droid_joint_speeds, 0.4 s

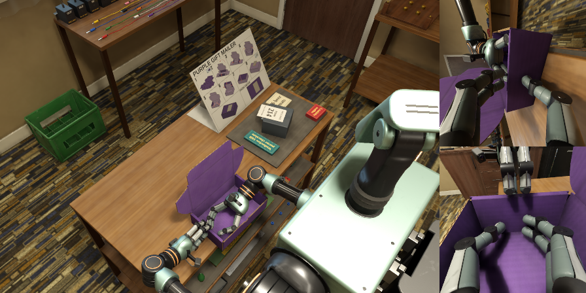R joints 1 -3 78 63 -81 -9, 420 -2 852, 6 91 -42, 100 -6 1, 28, tips 0 -21 144, 12 25 146, -12 23 147. L joints 4 4 75 76 -87 -100, 431 43 884, 1 -95 -32, -1 32 -95, 28, tips 0 24 145, 12 -21 146, -12 -22 146. Torso joints 814. Base. Camera 18 430 2010, 43 -48 -77, -74 -67 0

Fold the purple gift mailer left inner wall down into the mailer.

[-0.01, -0.03, 0.02, -0.03, 0.00, 0.02, 0.74, 0.000, -0.006, 0.001, 0.000, -0.004, 0.001, 0.000, 0.000, 0.000, 0.00, -0.01, 0.01, -0.01, 0.00, 0.00, 0.79, 0.000, -0.003, 0.004, 0.000, 0.000, 0.000, 0.000, 0.000, 0.000, 0.000, 0.000, 0.000, 0.000]
